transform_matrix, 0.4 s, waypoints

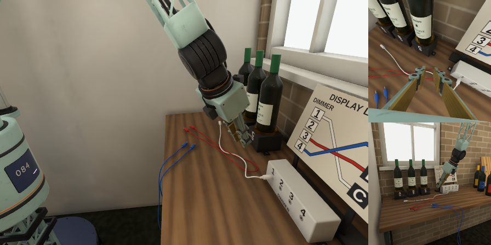R 942 -59 119, 43 27 -86, 40 -91 -8, 28. Camera 724 -607 466, 4 90 -44, 100 -7 -6
matrix: 0.805 0.405 0.433 0.942 0.313 -0.911 0.270 -0.059 0.503 -0.082 -0.860 0.119; gripper: 0.028

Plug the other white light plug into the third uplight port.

matrix: 0.569 0.769 0.291 0.946 0.648 -0.637 0.418 0.082 0.507 -0.050 -0.861 0.114; gripper: 0.027
